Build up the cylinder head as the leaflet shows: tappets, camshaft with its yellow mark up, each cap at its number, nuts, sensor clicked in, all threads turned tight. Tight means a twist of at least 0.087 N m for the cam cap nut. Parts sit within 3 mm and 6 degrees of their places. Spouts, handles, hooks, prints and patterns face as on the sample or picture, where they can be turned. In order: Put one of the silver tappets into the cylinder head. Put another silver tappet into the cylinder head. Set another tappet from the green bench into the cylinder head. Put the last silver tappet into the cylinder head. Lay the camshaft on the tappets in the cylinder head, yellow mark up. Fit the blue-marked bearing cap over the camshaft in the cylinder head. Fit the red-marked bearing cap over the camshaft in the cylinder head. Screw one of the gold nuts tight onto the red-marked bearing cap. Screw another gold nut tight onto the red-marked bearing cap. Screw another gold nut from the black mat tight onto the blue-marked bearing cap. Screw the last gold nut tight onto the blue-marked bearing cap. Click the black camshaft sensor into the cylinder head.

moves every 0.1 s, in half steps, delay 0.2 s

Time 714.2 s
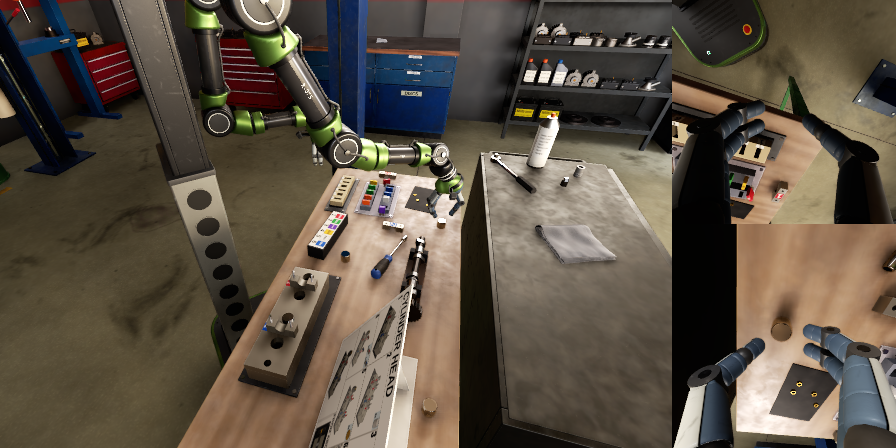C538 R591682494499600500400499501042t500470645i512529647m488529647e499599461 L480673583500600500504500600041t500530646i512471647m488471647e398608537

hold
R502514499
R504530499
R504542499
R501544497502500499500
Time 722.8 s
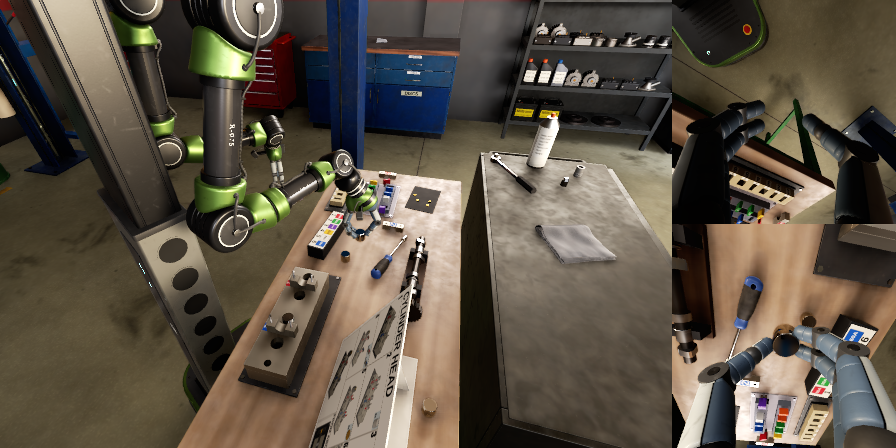C538 R509665445500600501400500508021t500481645i512519646m488518646e435602381 L440673548500600500477500597041t500530646i512471647m488471647e373608482

R368506403498524501500
R380508409500522500500
R397508422500518500500
R414514432500516500500
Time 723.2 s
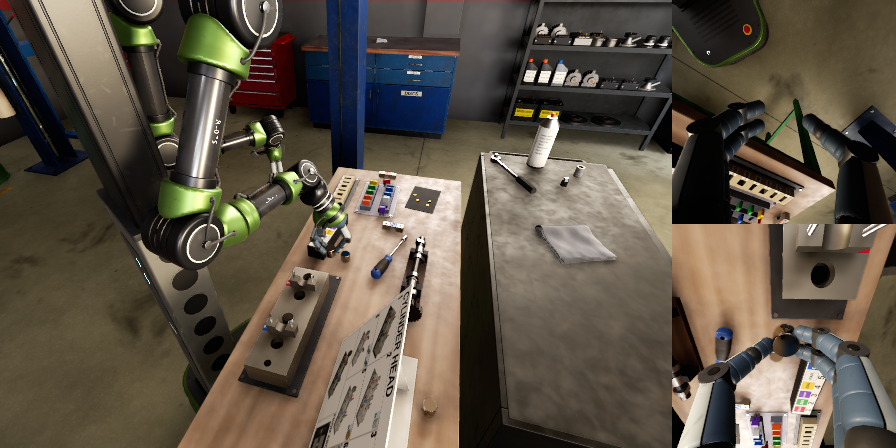C538 R488666429500600500402500522021t500481645i512519646m488518646e434590357 L440673548500600500477500597041t500530646i512471647m488471647e373608482

R440522450500512500500
R465534471
R482534487
R492524495
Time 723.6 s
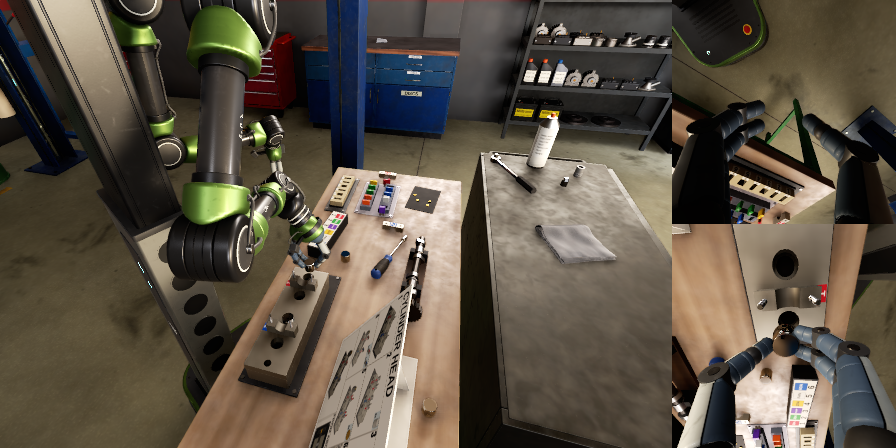C538 R477669420500600501404500529021t500481645i512519646m488518646e456583344 L440673548500600500477500597041t500530646i512471647m488471647e373608482

hold
hold
hold
hold
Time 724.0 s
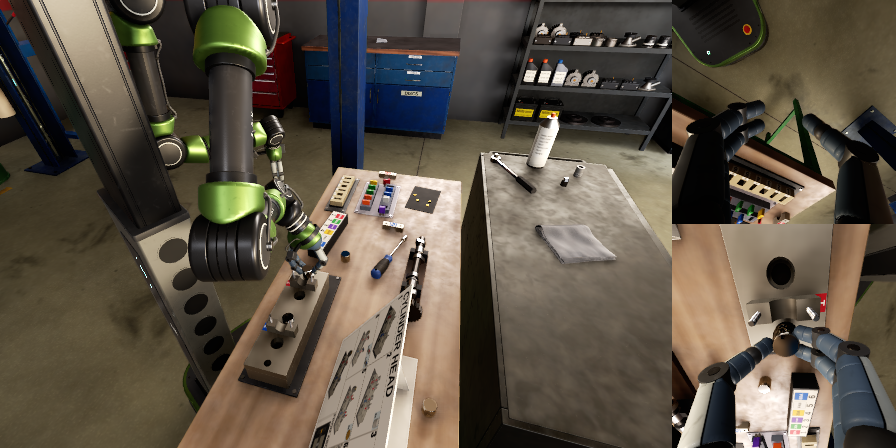C538 R476672419500600500404500529021t500481645i512519646m488518646e458584344 L440673548500600500477500597041t500530646i512471647m488471647e373608482

hold
Rt500513496i500486495m500489496
R499500503
hold
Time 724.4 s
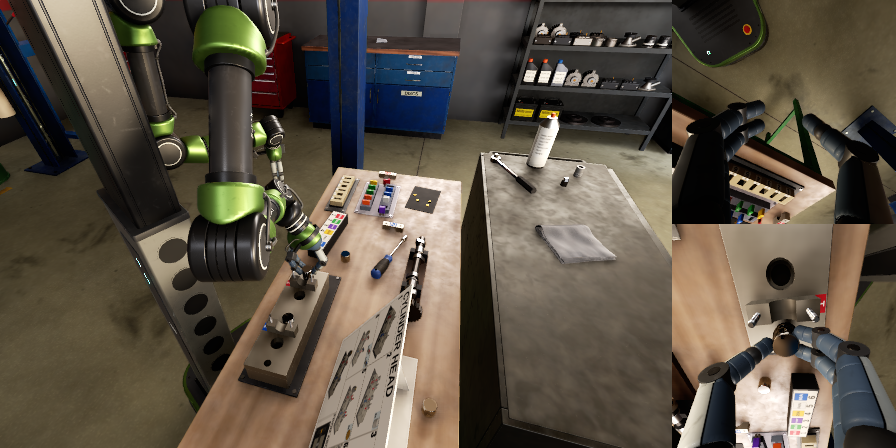C538 R476672419500600500404500529021t500481645i512519646m488518646e458584344 L440673548500600500477500597041t500530646i512471647m488471647e373608482

hold
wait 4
R499502503499500503500
R499504503
R499508503
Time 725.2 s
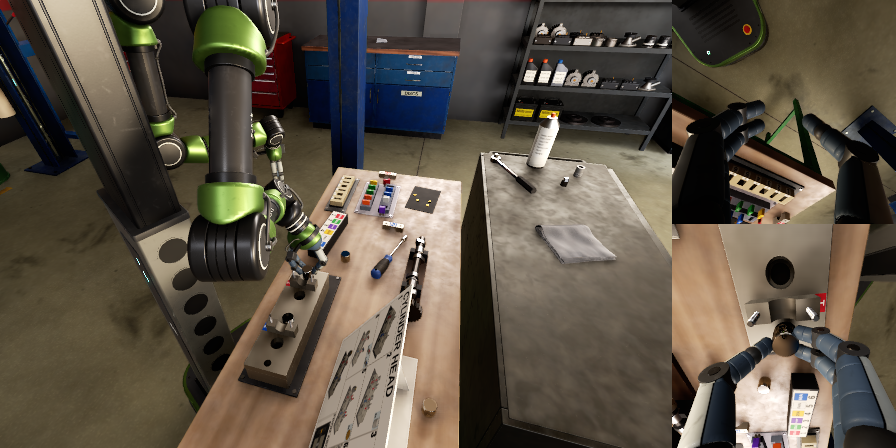C538 R476672419500600500404500529021t500481645i512519646m488518646e457584345 L440673548500600500477500597041t500530646i512471647m488471647e373608482

R499510503501500502500
R499512503
R500514500
R500516500
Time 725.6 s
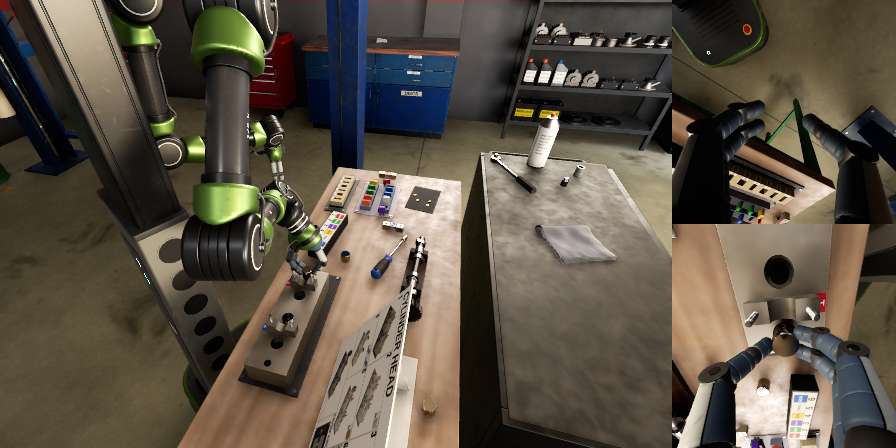C538 R476674420498600500404498529021t500481645i512519646m488518646e455585345 L440673548500600500477500597041t500530646i512471647m488471647e373608482

R500518500
R498514501
hold
hold
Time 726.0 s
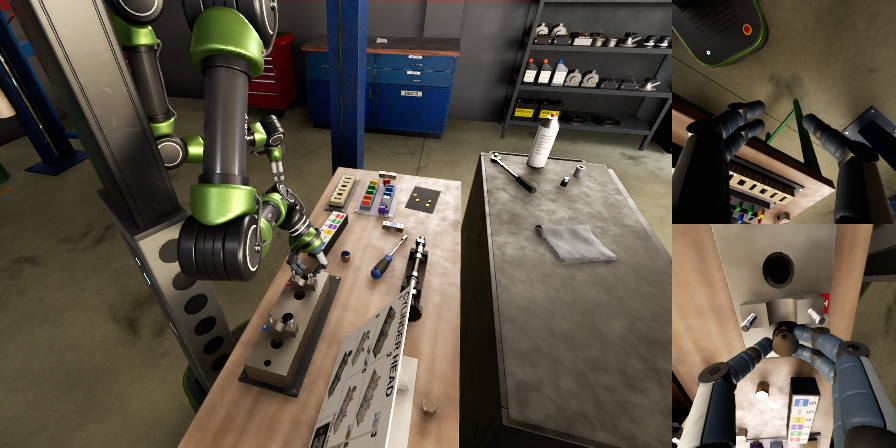C538 R476677420498600500404498529021t500481645i512519646m488518646e454586346 L440673548500600500477500597041t500530646i512471647m488471647e373608482

hold
hold
Rt500507498i500493498m500495499
Rt500501500i500499500m500499500
Rt500499500i500502500m500502500
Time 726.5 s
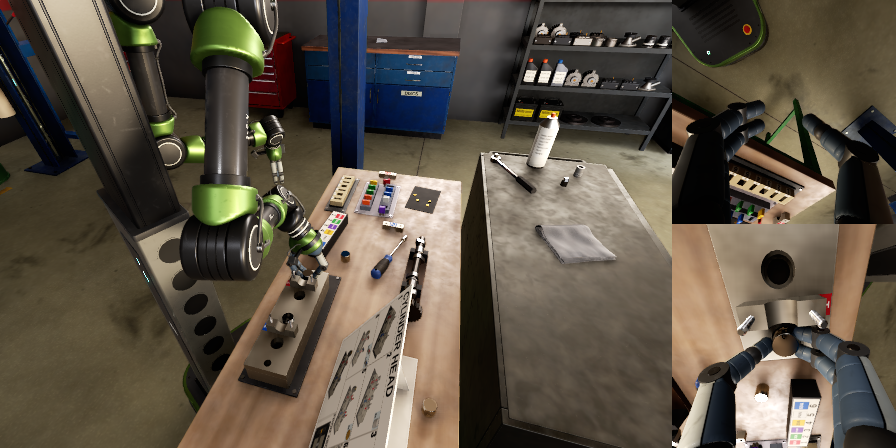C538 R476677420498600500404498529021t500480645i512519646m488518646e454586346 L440673548500600500477500597041t500530646i512471647m488471647e373608482

Rt500497500i500503500m500503500
Rt500497500i500503500m500503500
hold
Rm500502500
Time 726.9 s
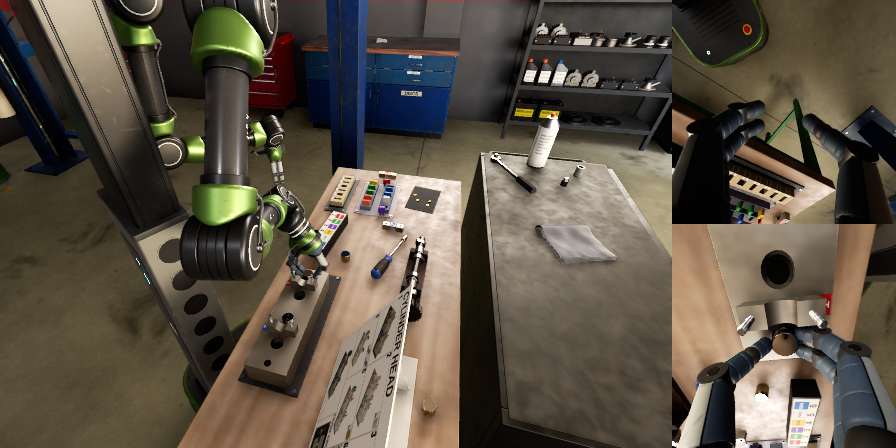C538 R476677420498600500404498529027t500477645i512522647m488521646e454586346 L440673548500600500477500597041t500530646i512471647m488471647e373608482

Rt500499500i500501500m500502500
Rt500499500i500501500
Rt500499500
Rt500499500m500501500
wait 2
R500474500t500495500i500505500m500505500
R504450505500502500500
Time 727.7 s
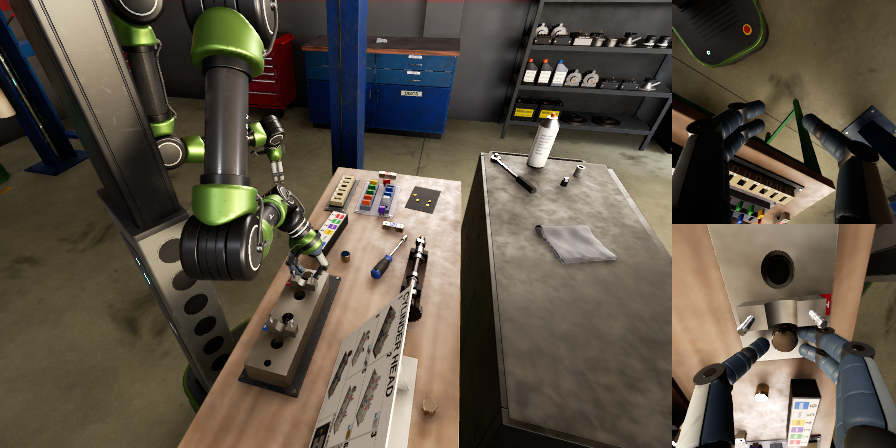C538 R476677420498600500404498529032t500475645i512524647m488524646e454586346 L440673548500600500477500597041t500530646i512471647m488471647e373608482

R522434524499506498500i500505500
R547432544499512498500t500498500
R575448557499520498500
R602466559499526496500
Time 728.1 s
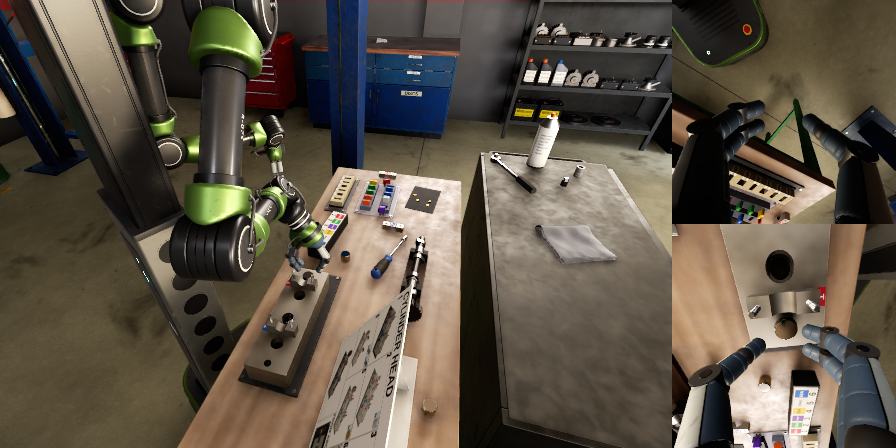C538 R480667424499600500406499533041t500470646i512529647m488528647e447586348 L440673548500600500477500597041t500530646i512471647m488471647e373608482

R624484551499536496500
R647492536499548498500
R656498522499566498500
R646498517499588498500
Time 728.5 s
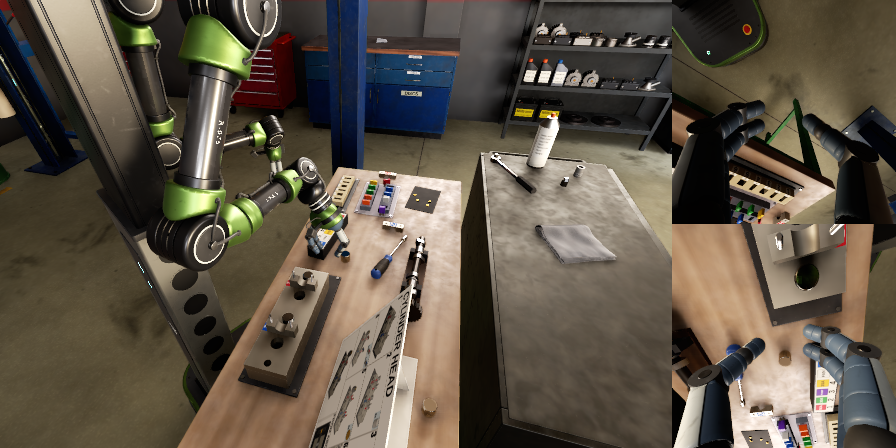C538 R496665432499600500412500548042t500470646i512529647m488529647e432597370 L440673548500600500477500597041t500530646i512471647m488471647e373608482

R628498509499606498500
R614498495498618501500
R600498466498618501500
R585496420498608501500
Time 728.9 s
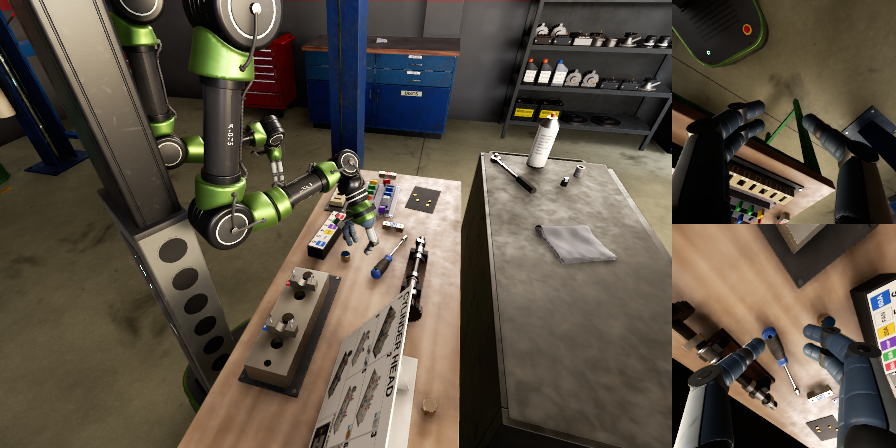C538 R520665434499600500456499590042t500470646i512529647m488529647e442607395 L440673548500600500477500597041t500530646i512471647m488471647e373608482

R569496379497594499500
R557498352497580499500
R560498342497568499500
R574500347497556499500
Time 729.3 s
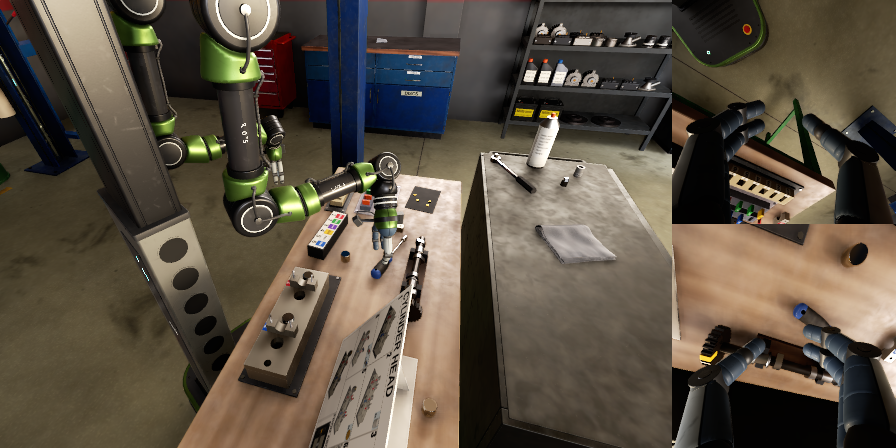C538 R531665419499600501501499600042t500470646i512529647m488529647e451609405 L440673548500600500477500597041t500530646i512471647m488471647e373608482

R591498352497548499500
R596500354497544499500
R593506351497542499500
R581524347498538501500
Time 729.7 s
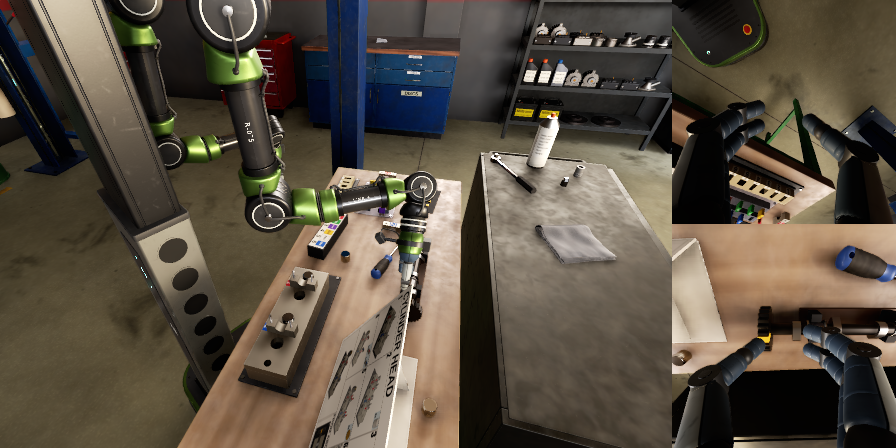C538 R546665393499600501533500594042t500470646i512529647m488529647e464609409 L440673548500600500477500597041t500530646i512471647m488471647e373608482

R569540345500536500500
R555550342499534498500
R540548341497540499500
R518532341497556499500
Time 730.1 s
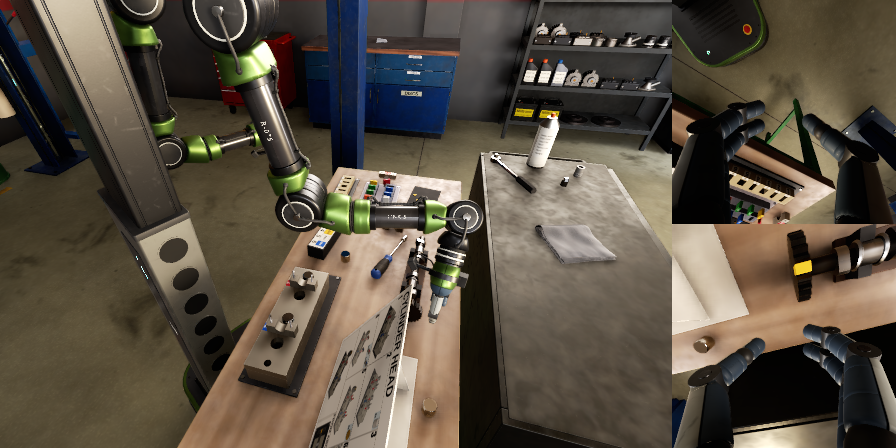C538 R557670372499600501550500587042t500470646i512529647m488529647e482606404 L440673548500600500477500597041t500530646i512471647m488471647e373608482

R492516345497574499500
R459506353497590499500
R432506372497596499500
R416516404500590500500
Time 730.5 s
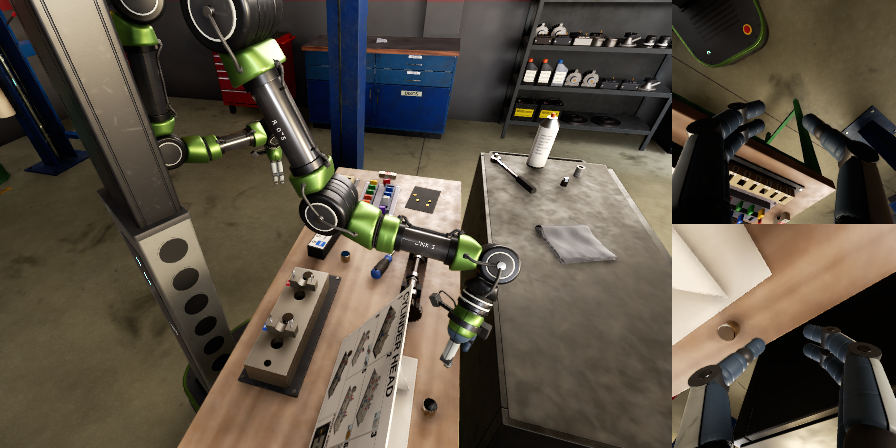C538 R558674345500600501582500558042t500470646i512529647m488529647e495600392 L440673548500600500477500597041t500530646i512471647m488471647e373608482

R418530437500574500500
R437542470500552500500
R460542492498534501500
R479530502
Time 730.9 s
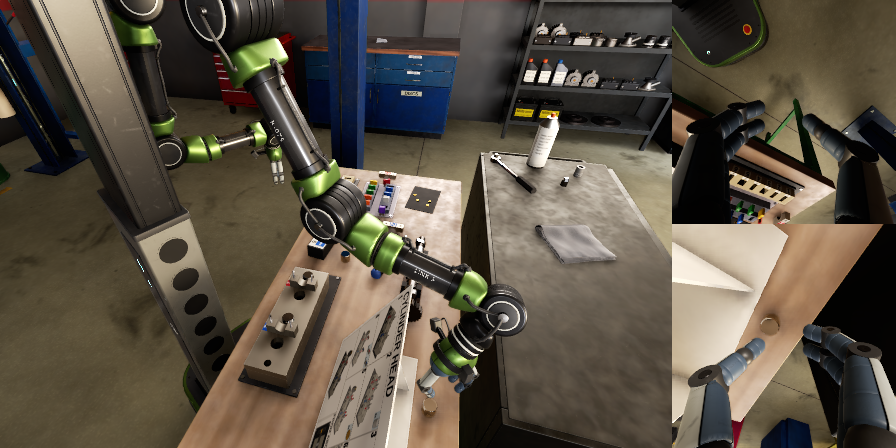C538 R547678334500600501597500524042t500470646i512529647m488529647e495598384 L440673548500600500477500597041t500530646i512471647m488471647e373608482

hold
R496504501500502500500
hold
hold
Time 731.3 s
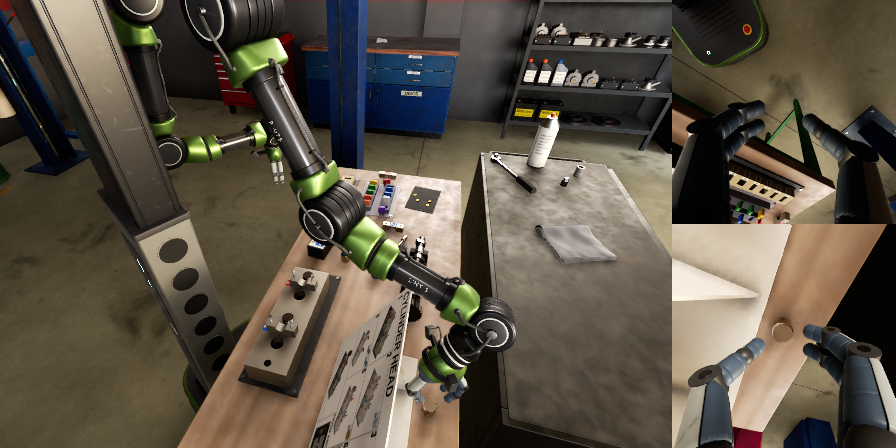C538 R545682334500600500599500517042t500470646i512529647m488529647e495598384 L440673548500600500477500597041t500530646i512471647m488471647e373608482

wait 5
R496514495
R495528491
R495540491
R496542495
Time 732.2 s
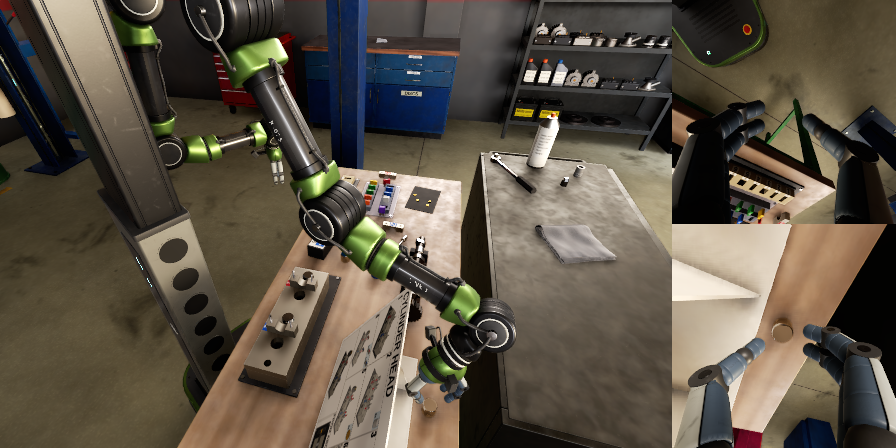C538 R545684334500600500599500517042t500470646i512529647m488529647e496598383 L440673548500600500477500597041t500530646i512471647m488471647e373608482

R496538500
R496528500
R496518501
hold
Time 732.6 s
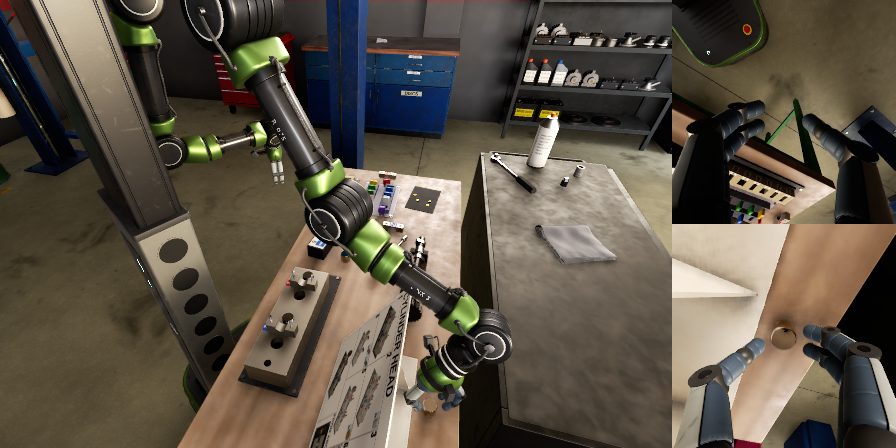C538 R545690333500600500599500517042t500470646i512529647m488529647e499595380 L440673548500600500477500597041t500530646i512471647m488471647e373608482

hold
hold
hold
Rt500504500i500495500m500496500
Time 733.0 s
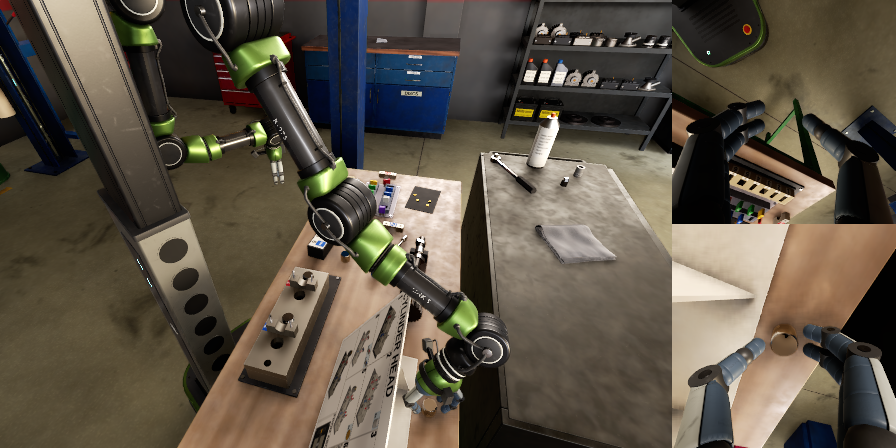C538 R544692333500600500599500517042t500470646i512529647m488529647e499595380 L440673548500600500477500597041t500530646i512471647m488471647e373608482

Rt500505500m500495500
Rt500505500i500494500m500495500
Rt500505500i500494500m500495500
Rt500505500i500494500m500495500
Rt500505500i500494500m500495500
Rt500505500i500494500m500495500
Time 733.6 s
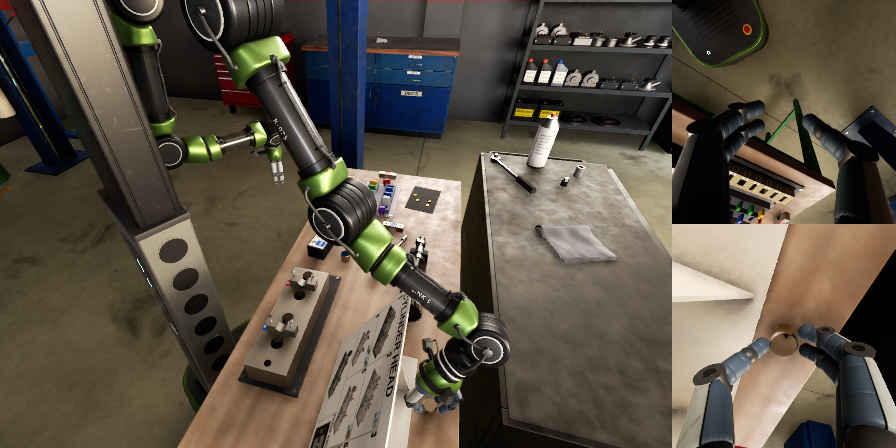C538 R545692333500600500599500517028t500477646i512521647m488522647e499595380 L440673548500600500477500597041t500530646i512471647m488471647e373608482

Rt500501500i500499500m500495500
Ri500498499m500499500
Rt500507497i500494497m500496498
Rt500514495i500489496m500492497
